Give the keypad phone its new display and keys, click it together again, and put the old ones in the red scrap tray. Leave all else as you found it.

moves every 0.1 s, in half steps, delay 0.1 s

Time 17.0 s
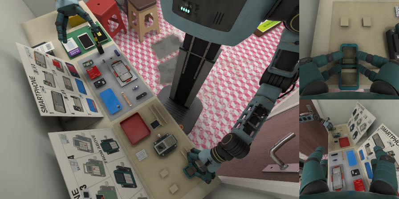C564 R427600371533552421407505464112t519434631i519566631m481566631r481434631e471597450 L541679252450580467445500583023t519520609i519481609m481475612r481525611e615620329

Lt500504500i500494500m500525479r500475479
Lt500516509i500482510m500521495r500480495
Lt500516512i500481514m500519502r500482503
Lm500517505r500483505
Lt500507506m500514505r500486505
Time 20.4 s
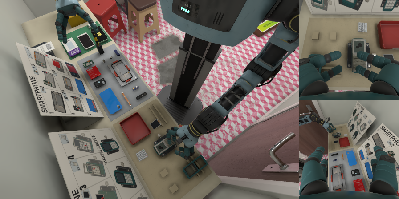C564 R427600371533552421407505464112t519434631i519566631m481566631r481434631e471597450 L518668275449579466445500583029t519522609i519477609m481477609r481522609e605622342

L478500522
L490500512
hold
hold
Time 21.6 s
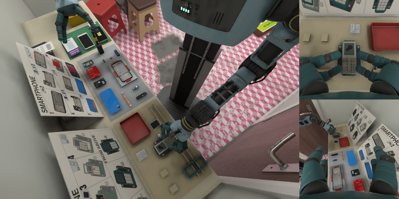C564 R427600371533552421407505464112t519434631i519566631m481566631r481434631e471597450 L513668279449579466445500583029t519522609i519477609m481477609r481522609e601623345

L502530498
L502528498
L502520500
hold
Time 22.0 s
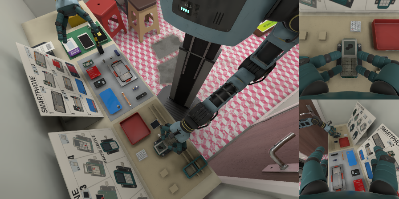C564 R427600371533552421407505464112t519434631i519566631m481566631r481434631e471597450 L513673279449579466445500583029t519522609i519477609m481477609r481522609e601623345

L502504500
hold
L502500500
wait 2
Lt500495500i500505500m500505500r500495500
hold
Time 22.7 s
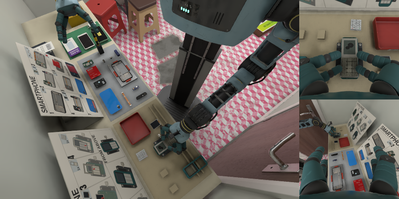C564 R427600371533552421407505464112t519434631i519566631m481566631r481434631e471597450 L513674279449579466445500583029t519522609i519477609m481477609r481522609e601623345

Li500505500m500505500
Lt500500499i500501499m500501499r500498498
Lt500500499i500502498m500503498r500496497
Lm500503497
Lt500498499i500503498m500505497r500494497e513500483
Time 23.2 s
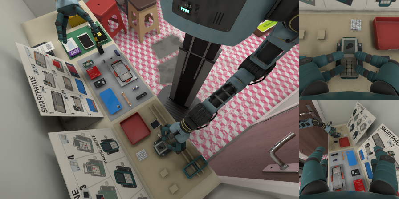C564 R427600371533552421407505464112t519434631i519566631m481566631r481434631e471597450 L513674279449579466445500583020t519518608i519482608m481480609r481520609e601623345

Li500502499e534498453
Lt500498500i500502500m500505498e551494424
L502500500500500502500e554490407
Le551482399
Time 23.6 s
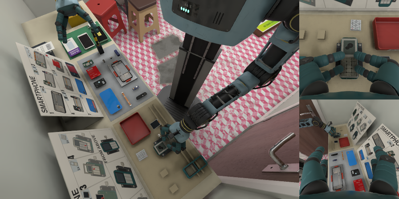C564 R427600371533552421407505464112t519434631i519566631m481566631r481434631e471597450 L513674279449579466445501583015t519516607i519484607m481480609r481520609e605623339

Le541478401
L502496500e527480426
L502490500t500501501i500498502m500503500r500497500e516488456
L498476500m500504500
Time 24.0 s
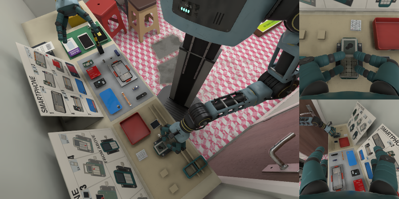C564 R427600371533552421407505464112t519434631i519566631m481566631r481434631e471597450 L513674279449579466444500583014t519516608i519485607m481480609r481520609e612620324

L489464504r500496500
L459466512t500501501m500505499r500495499
L427474522500500500500m500505498r500495498
L398486531m500506497r500494497
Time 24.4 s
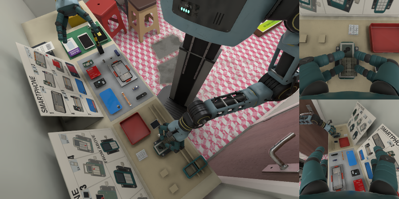C564 R427600371533552421407505464112t519434631i519566631m481566631r481434631e471597450 L509669280449579466445500583017t519517609i519483609m481480611r481520611e612620322

L383492536e390518510
L375496539m500507496r500493496e384510509
L375496539e381502508
L375496539m500508496r500492495
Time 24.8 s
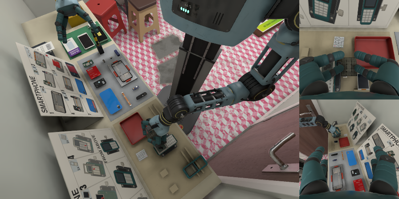C564 R427600371533552421407505464112t519434631i519566631m481566631r481434631e471597450 L489668285449579466444500583018t519517609i519483609m481480611r481520611e594623323

L381500538m500508495
L400516533m500509495r500491495
L425534526r500491494e424480498
L458552516m500510494e454484492
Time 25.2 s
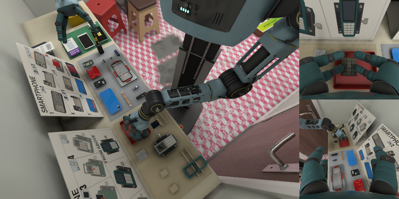C564 R427600371533552421407505464112t519434631i519566631m481566631r481434631e471597450 L470670290449579466444500583018t519517609i519483609m481480611r481520611e575621325

L483558507r500490493
L498550502m500510493
L504534501m500511493r500489493e494496491
L504520501m500511492r500489492
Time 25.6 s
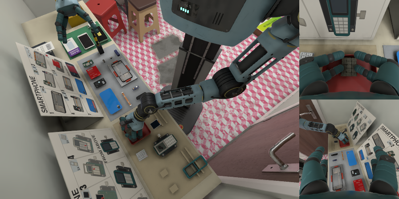C564 R427600371533552421407505464112t519434631i519566631m481566631r481434631e471597450 L466679292449579466445500583018t519517609i519483609m481480611r481520610e568619324

L504510499m500512492
Lr500488492
Lm500512491
Lm500513491r500487491
Lr500486491
hold
Lm500514490r500485490
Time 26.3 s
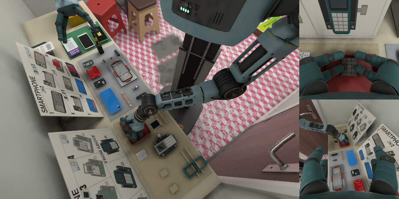C564 R427600371533552421407505464112t519434631i519566631m481566631r481434631e471597450 L466680292449579466445500583018t519517609i519483609m481480610r481520610e568619323

hold
Lm500515490r500485489
Lt500510503i500490503m500505495r500494494
Li500489503m500504496r500495495
Lm500502496r500496496
Lm500501497r500498497
Lm500500499r500499499
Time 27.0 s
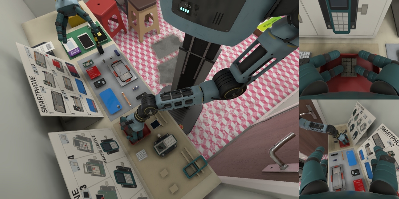C564 R427600371533552421407506464112t519434631i519566631m481566631r481434631e471597450 L466681292449579466445500583037t519527612i519474612m481480608r481520608e568619323

Lm500499500r500501500
Lm500498501r500503501
Lm500497502r500504502
Lm500495503r500506503
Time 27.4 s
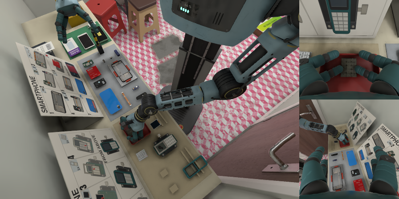C564 R427600371533552421407506464112t519434631i519566631m481566631r481434631e471597450 L466681292449579466445500583038t519527612i519473612m481478608r481521608e568619323

Lm500495503r500506503
hold
hold
hold
hold
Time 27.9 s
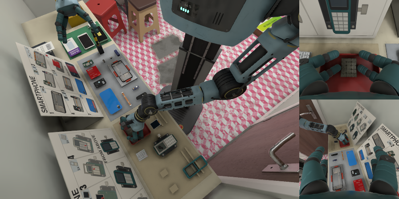C564 R427600371533552421407506464112t519434631i519566631m481566631r481434631e471597450 L466680292449579466445500583038t519527612i519473612m481473611r481527611e568619323

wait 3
L504498501
L504496501
hold
L504492501
L502490502
L502480502
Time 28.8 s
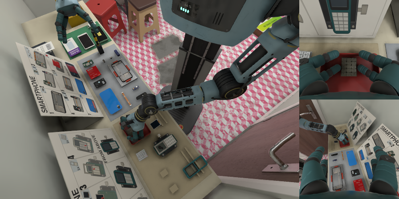C564 R427600371533552421407506464112t519434631i519566631m481566631r481434631e471597450 L467680292449579466445500583038t519527612i519473612m481473612r481527611e568619323

L502464502m500499500
L513448496
L530438488
L557444477
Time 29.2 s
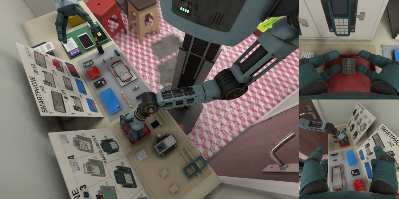C564 R427600371533552421407506464112t519434631i519566631m481566631r481434631e471597450 L467675292449579466445500583038t519527612i519473612m481473612r481527611e570620323

L580464469e575512478
L595484462
L602496459500500498500
L606500458
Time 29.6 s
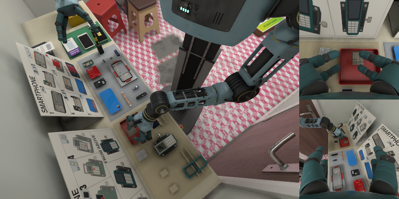C564 R427600371533552421407506464112t519434631i519566631m481566631r481434631e471597450 L478668288449579466445500583038t519527612i519473612m481473612r481527611e582622320

L606500456
L604502458502500498500e594490479
L602502459e589484477
L589502463e578482480
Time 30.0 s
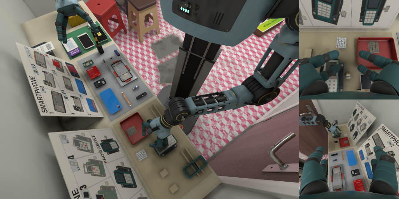C564 R427600371533552421407506464112t519434631i519566631m481566631r481434631e471597450 L495668281449579466445500583038t519527612i519473612m481473612r481527611e597621318

L566500472
L541500482
L523500492
L511500496
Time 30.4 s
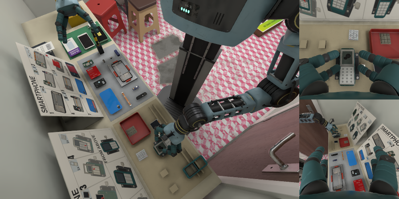C564 R427600371533552421407505464112t519434631i519566631m481566631r481434631e471597450 L507668276450580467445500583038t519527612i519473612m481473612r481527611e608619315

hold
L504500499
hold
hold
hold
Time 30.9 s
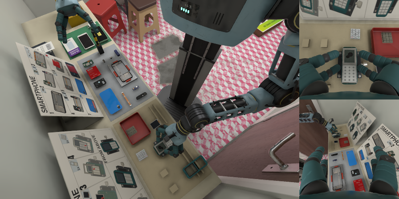C564 R427600371533552421407506464112t519434631i519566631m481566631r481434631e471597450 L508668276450580467445500583038t519527612i519473612m481473612r481527611e609618315

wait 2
L502508502i500502499m500502499r500498499
L502518502t500498499i500505498m500505498r500495498
L502528502t500500499i500502500m500502500r500498500
L502532502t500498499i500504499m500504499r500496499
L502530502t500500499i500498500m500498500r500502500
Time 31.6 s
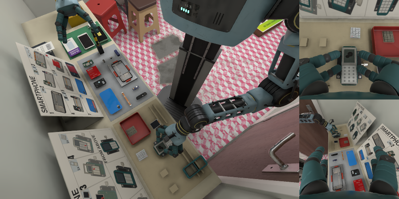C564 R427600371533552421407506464112t519434631i519566631m481566631r481434631e471597450 L508671276450580467445500583034t519526611i519475611m481476610r481524610e609619316

L502522502
L502514500
hold
L502502500
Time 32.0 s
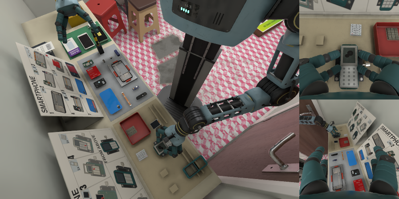C564 R427600371533552421407506464112t519434631i519566631m481566631r481434631e471597450 L508675276450580467445500583036t519526611i519474611m481474610r481526610e608619317

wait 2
Lt500497499i500508499m500504499r500496499
hold
Lt500497499
Lt500494499i500504499m500505499r500494499
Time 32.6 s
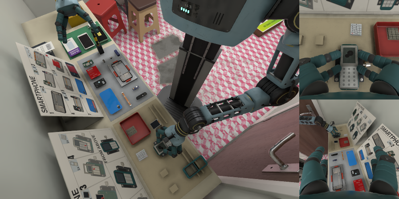C564 R427600371533552421407506464112t519434631i519566631m481566631r481434631e471597450 L508675276450580467445500583029t519524610i519478610m481476610r481524610e608619317

Lt500498499i500503498m500504498r500496498
Lt500494495i500510493m500511493r500489493
Lt500491493i500515489m500518488r500482488
Lt500491493i500514489m500519486r500481486
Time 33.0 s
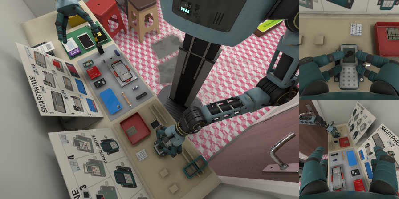C564 R427600371533552421407506464112t519434631i519566631m481566631r481434631e471597450 L508675276450580467445500583019t519519608i519484608m481477610r481523610e608619317

Lt500494495i500507495m500518487r500482487
Lt500503503i500488508m500505499r500495499
Lm500506499r500494499
L502498500t500504503m500507499r500493499
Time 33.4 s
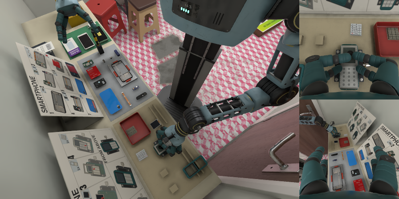C564 R427600371533552421407506464112t519434631i519566631m481566631r481434631e471597450 L508675276450580467445500583004t519514606i519494601m481477610r481523610e608619317

L502498500m500508498r500492498
L502496500m500509497r500491497
Lm500510496r500490496
L500496500m500511495r500489495
L500494500r500488494
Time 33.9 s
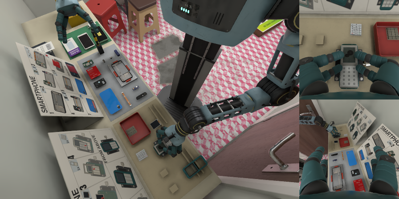C564 R427600371533552421407506464112t519434631i519566631m481566631r481434631e471597450 L509675276450580467445500583019t519518609i519482609m481477612r481523612e608619317

Lm500512493r500487493
L500492500m500513493
Lm500514492r500486492
L502496500m500515491r500485491
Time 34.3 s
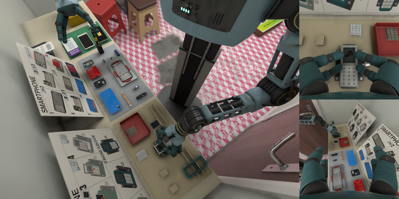C564 R427600371533552421407505464112t519434631i519566631m481566631r481434631e471597450 L508674276450580467445500583019t519518609i519482609m481477612r481523612e608619317

Lm500515490r500484490
Lm500516489
L502498500m500517489r500483489
L502496500m500517488r500482488
Lm500518487r500482487
Lr500481486
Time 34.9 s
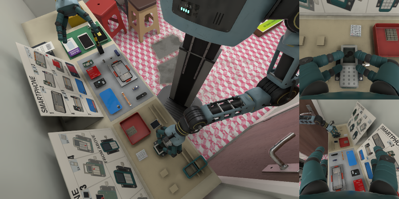C564 R427600371533552421407506464112t519434631i519566631m481566631r481434631e471597450 L508673276450580467445500583019t519518609i519482609m481477612r481523612e608619316

Lm500519485r500480485
Lm500520485
Lm500520484r500479484
Lm500521483r500479483
Lr500478482
L502496502m500522482r500478481
L504488501m500523481r500477481
L510478498m500523480r500477480
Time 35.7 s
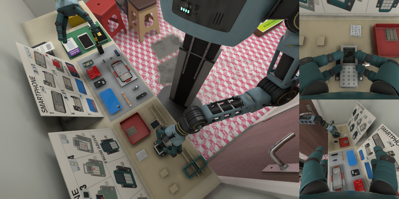C564 R427600371533552421407506464112t519434631i519566631m481566631r481434631e471597450 L508673276450580467445500583019t519518609i519482609m481477612r481522611e608619316

L534472486m500524479r500477479e532484486
L562472472r500476479e557472479
L590482461m500525479e579460475
L603494455m500525478r500475478e587452478
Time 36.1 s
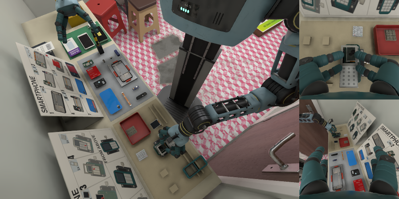C564 R427600371533552421407506464112t519434631i519566631m481566631r481434631e471597450 L513669274450580467445500583019t519518609i519482609m481477611r481522611e613617315

L598514458m500526478e574456484
L579534465e551466491
L549550479m500527477r500474477e522486500
L525556491e501502506
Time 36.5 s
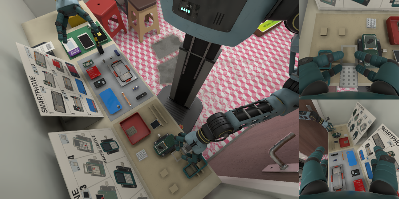C564 R427600371533552421407505464112t519434631i519566631m481566631r481434631e471597450 L528670267449580467445500583019t519518609i519482609m481477612r481522611e626610312

L508548499r500473477e491508508
L502532502m500528476
L500518502r500473476
hold
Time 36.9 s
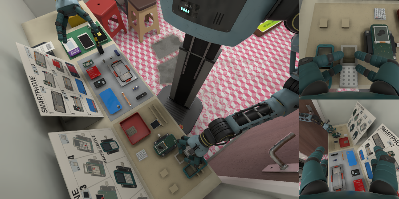C564 R427600371533552421407505464112t519434631i519566631m481566631r481434631e471597450 L531679266450580467445500583019t519518609i519482609m481477612r481522611e626610313

L502504500
hold
hold
Lt500507500i500494501m500523479r500477479
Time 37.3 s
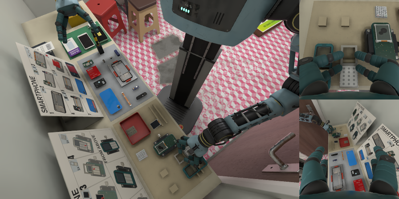C564 R427600371533552421407505464112t519434631i519566631m481566631r481434631e471597450 L531680266450580467445500583019t519518609i519482609m481477612r481522611e625611313

Lt500517509i500483509m500519493r500482493
Lt500516508m500517495r500483495
Lm500516497r500485497
Lm500513497r500487497
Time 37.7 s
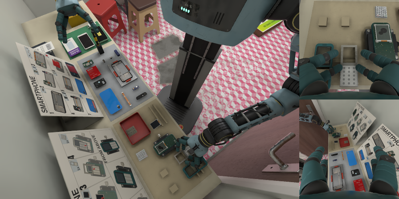C564 R427600371533552421407505464112t519434631i519566631m481566631r481434631e471597450 L531679266450580467445500583049t519533617i519468616m481477613r481522613e625611313

Lm500511498r500489498
Lm500509498r500491498
Lm500507499r500494499
Lm500504500r500496500
L500504498m500502500r500499500
L502504500m500500501r500501501
L502502500m500497502r500503502
L502500502m500495502r500506502
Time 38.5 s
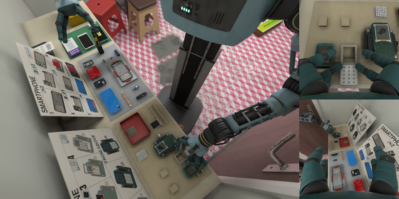C564 R427600371533552421407505464112t519434631i519566631m481566631r481434631e471597450 L531679266450580467445500583053t519534617i519465618m481478615r481522615e625610313

L504498501m500492502r500508502
L504494501m500490502r500509502
L504488501m500490502r500508501
L504484501m500494500
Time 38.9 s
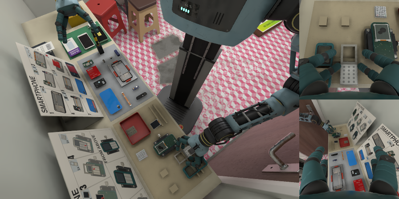C564 R427600371533552421407505464112t519434631i519566631m481566631r481434631e471597450 L532679267450580467445500583053t519534617i519465618m481471617r481529617e626610313

L504488501
hold
Lm500499500
hold
